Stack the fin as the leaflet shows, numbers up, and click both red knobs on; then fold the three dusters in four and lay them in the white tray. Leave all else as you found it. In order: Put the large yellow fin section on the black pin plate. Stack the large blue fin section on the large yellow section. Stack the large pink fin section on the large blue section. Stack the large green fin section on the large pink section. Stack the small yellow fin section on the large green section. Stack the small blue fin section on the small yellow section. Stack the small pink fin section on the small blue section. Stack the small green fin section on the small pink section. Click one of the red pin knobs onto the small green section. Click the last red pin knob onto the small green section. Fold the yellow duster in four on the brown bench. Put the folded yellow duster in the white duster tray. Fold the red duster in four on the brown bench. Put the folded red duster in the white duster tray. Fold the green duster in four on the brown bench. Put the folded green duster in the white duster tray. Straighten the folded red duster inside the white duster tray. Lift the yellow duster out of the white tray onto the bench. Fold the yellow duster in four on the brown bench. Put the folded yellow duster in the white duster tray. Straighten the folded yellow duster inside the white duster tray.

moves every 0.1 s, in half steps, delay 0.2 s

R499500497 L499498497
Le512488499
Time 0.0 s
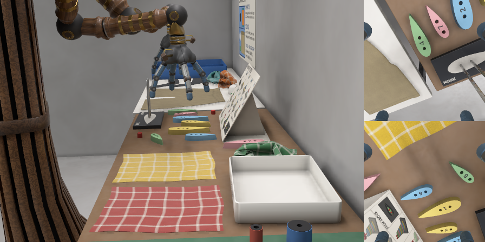C515 R497579644500600500469500595195t500390679i609500679m500609679r391500679e394513660 L490575778500600500531500405195t500610679i610500679m500390679r390500679e450511682

Le526474492
Le532464488
Le534460489
Le535458492
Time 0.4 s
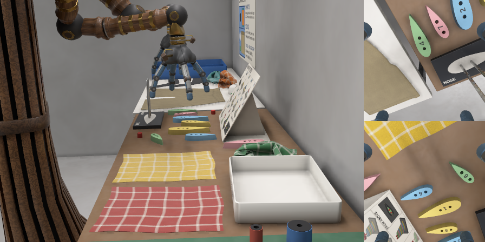C515 R497579644500600500469500595195t500390679i609500679m500609679r391500679e394513660 L490575778500600500531500405195t500610679i610500679m500390679r390500679e452509681

Le534458494
Le533458495
Le532456497
Le531456499
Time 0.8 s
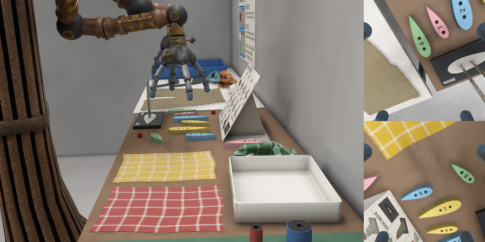C515 R497579644500600500469500595195t500390679i609500679m500609679r391500679e394513660 L490575778500600500531500405195t500610679i610500679m500390679r390500679e459500678

Rt500503500i497500500m500497500r503500500 Lt500497500i497500500m500503500r504500500e526462501
R499498497t500509500i491500500m500491500r509500500 L497496497t500491500i491500500m500509500r509500500
R500496496t500512500i488500500m500488500r512500500 L498494495502502501500t500488500i488500500m500512500r512500500e496506500
R503496493500498500500t500510500i489500500m500489500r511500500 L497490492500504500500t500490500i489500500m500511500r511500500e491512496
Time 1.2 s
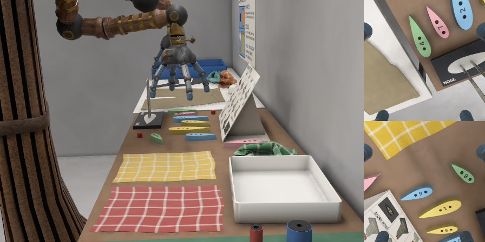C515 R497579644500600500469500595195t500392679i607500679m500607679r393500679e394513660 L490575778500600500531500405195t500608679i608500679m500392679r393500679e466491677

R507496490500496500500t500507500i489500500m500489500r511500500 L496488489500506500500t500493500i489500500m500511500r511500500
R509496486500496500500t500505500i489500500m500489500r511500500 L497486488500508500500t500495500i489500500m500511500r511500500
R511494485500496500500t500505500i489500500m500489500r511500500 L498484486500510500500t500495500i489500500m500511500r511500500
R511494485500496500500t500506500i489500500m500489500r511500500 L498484486500510500500t500494500i489500500m500511500r511500500
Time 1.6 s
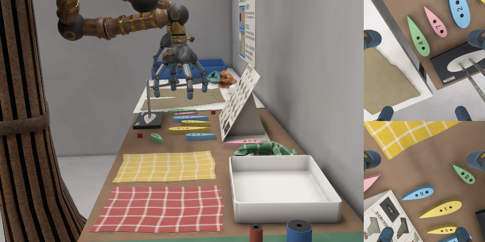C515 R498578643500600500467500594167t500405679i592500679m500592679r408500679e395514660 L490573777500600500527500404168t500595679i593500679m500407679r408500679e465492676

R511494485502496501500t500508500i489500500m500489500r511500500 L498484486500508500500t500492500i489500500m500511500r511500500
R510494489502496501500t500508500i489500500m500489500r511500500 L497486488500508500500t500492500i489500500m500511500r511500500
R507494490500496500500t500509500i489500500m500489500r511500500 L496488489500506500500t500491500i488500500m500512500r512500500
R503496493t500509500i489500500m500489500r511500500 L496492494500504500500t500491500i488500500m500512500r511500500
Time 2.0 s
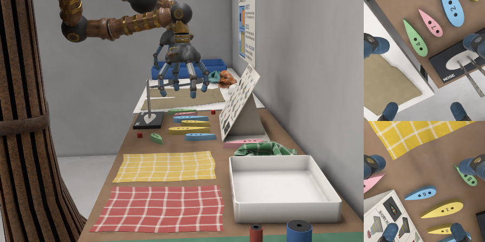C515 R501577640500600500464500593145t500414679i579500679m500579679r421500679e399515658 L490570774500600500520500402146t500586679i579500679m500421679r421500679e464492673

R500498496t500509500i488500500m500488500r512500500 L497494497t500491500i495500500m500505500r505500500
Rt500509500i489500500m500489500r511500500 Lt500491500i496500500m500504500r504500500
Rt500509500i495500500m500495500r505500500 L499498497t500491500i498500500m500502500
Rt500511500i496500500m500496500r504500500 Lt500499499i495500499m500505499r505500499
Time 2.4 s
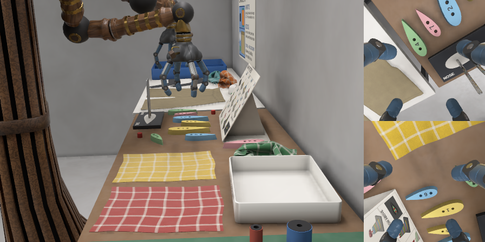C515 R502576639500600500463500593120t500425679i565500679m500565679r435500679e400516658 L490569773500600500518500402123t500575679i568500679m500432679r432500679e463492672

Rt500502499 Lt500490498i482500497m500518497r518500497
Rt500506499i487500498m500487498r513500498 Lt500496500i499500500m500501500r501500500
Rt500503500i499500500m500499500r501500500 Lt500491499i493500499m500507499r507500499
R497498497t500505500i502500500m500502500r498500500 L497498497t500501501i509500501m500491501r491500501
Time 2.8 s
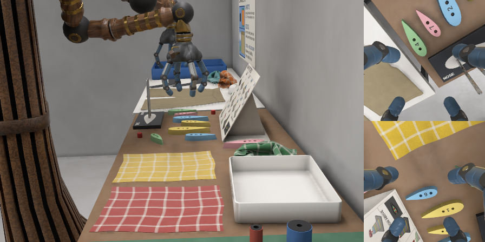C515 R502576639500600500463500593106t500434679i560500679m500560679r440500679e400516658 L490569773500600500518500402104t500566678i558500678m500442678r442500678e464492672

Ri501500500m500501500r499500500 L495496496
Rt500502500i503500500m500503500r497500500 Li507500501m500493501r493500501
hold
Lt500501500
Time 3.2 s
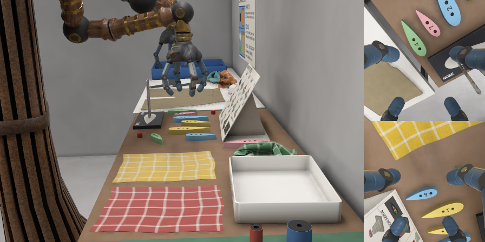C515 R502576639500600500463500593099t500439679i557500679m500557679r443500679e400516658 L489568773500600500518500402109t500565679i564500678m500436678r436500678e463492671

Ri501500500m500501500r499500500
hold
R499500497
R500502496501498498500
R502502496
R503504497499498497500
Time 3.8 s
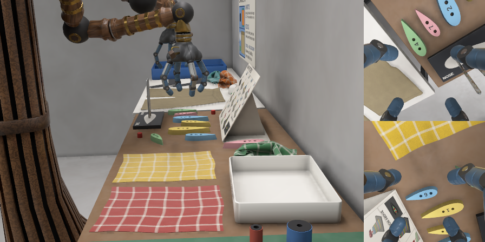C515 R502576639500600500463500593100t500440679i560500679m500560679r440500679e400516658 L489569773500600500518500402111t500566679i565500679m500435679r435500679e463492671

R506506496499498497500e505514485
R506506496502498496500e506518478
R509508495502498496500e506518478
R509508495500496496500e506518477
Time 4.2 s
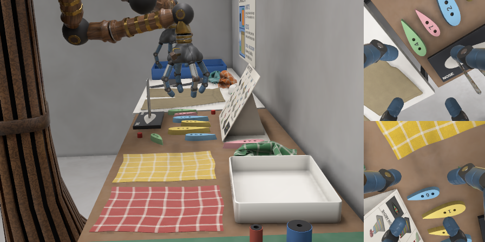C515 R504578639502600500461501592100t500440679i560500679m500560679r440500679e400518656 L489569773500600500518500402111t500566679i565500679m500435679r435500679e463492671

R511510494500496496500e506520472
R511512494503496495500e508522468
R513512495503494495500e507524466
R513512495501494494500e509526462
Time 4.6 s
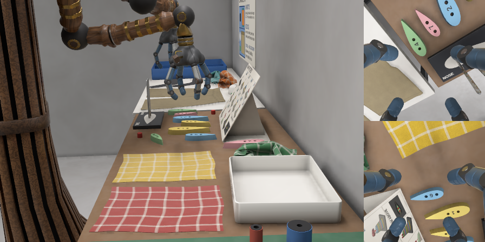C515 R507580638505600500459502591100t500440679i560500679m500560679r440500679e400522650 L489568773500600500518500402111t500566679i565500679m500435679r435500679e463492671

R516512494501494494500e510526459
R516514494501494494500e511526457
R516514494503494495500e513526453
R517514492503492495500e516526450
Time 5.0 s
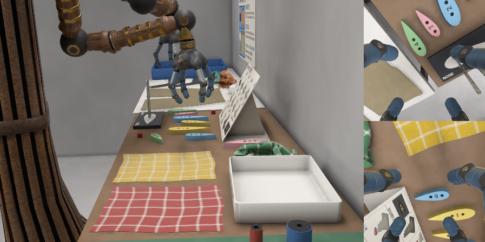C515 R510583637509600501455503589100t500440679i560500679m500560679r440500679e401528641 L489568773500600500518500402111t500566679i565500679m500435679r435500679e463492671

R517516492503492495500e517526448
R519516493503492495500e519526445
R519514491503492495500e521524441
R518514491502492496500e523522440
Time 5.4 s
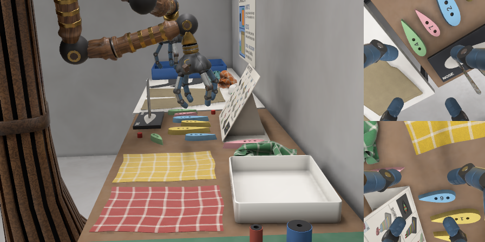C515 R515587636512599502450505586100t500440679i560500679m500560679r440500679e403534630 L489569773500600500518500402111t500566679i565500679m500435679r435500679e463492671

R519512491502492496500e525520437
R519512491503492495500e526520435
R518514489503490497500e528518434
R518512489503490497500e534516432
